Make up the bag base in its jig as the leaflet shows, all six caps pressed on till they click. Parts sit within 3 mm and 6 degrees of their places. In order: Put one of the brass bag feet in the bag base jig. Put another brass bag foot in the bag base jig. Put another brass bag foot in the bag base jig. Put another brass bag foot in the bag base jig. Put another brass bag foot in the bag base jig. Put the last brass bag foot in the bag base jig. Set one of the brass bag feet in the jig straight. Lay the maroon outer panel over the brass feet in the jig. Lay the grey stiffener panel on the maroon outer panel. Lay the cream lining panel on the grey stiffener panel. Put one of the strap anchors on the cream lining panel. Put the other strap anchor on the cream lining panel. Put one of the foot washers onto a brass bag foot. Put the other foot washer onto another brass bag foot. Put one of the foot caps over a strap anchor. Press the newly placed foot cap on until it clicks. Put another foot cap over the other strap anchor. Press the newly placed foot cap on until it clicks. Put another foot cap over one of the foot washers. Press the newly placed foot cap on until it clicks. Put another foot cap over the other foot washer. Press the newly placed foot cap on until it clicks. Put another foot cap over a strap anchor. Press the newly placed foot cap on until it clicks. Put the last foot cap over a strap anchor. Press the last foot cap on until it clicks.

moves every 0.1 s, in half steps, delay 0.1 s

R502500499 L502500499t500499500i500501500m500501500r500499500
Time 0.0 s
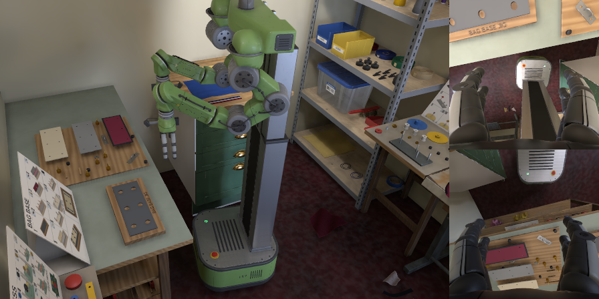C538 R437752658500600500523500403126t518426647i518574647m482574647r482426647e505716682 L450752585500600500477500597126t518574647i518426647m482426647r482574647e522717585

R501500502 L497500497500498500500t500494500i500506500m500506500r500494500
R497498503 L489498491500496500500t500488500i500512500m500512500r500488500
R490498503500502500500 L478498475500492500500t500489500i500512500m500512500r500488500
R483500505500504500500 L469500457500486500500t500491500i500511500m500511500r500489500
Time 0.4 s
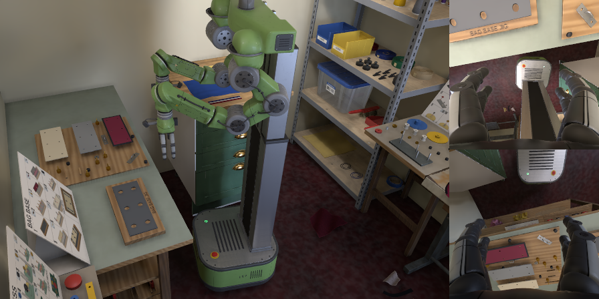C538 R437752659500600500523500403126t518426647i518574647m482574647r482426647e505716682 L449752583500600500475500597114t518565647i518435647m482435647r482565647e521716585

R475500507500504500500e477506492 L463500436500480500500t500494500i500511500m500511500r500489500
R470500511500506500500e473506491 L462498417501474502500t500495500i500511500m500511500r500489500
R463498515500506500500e468504490 L466498408499472502500t500495500i500511500m500511500r500489500e474502491
R457498518501508502500e464502491 L474498408498474501500t500493500i500511500m500511500r500489500
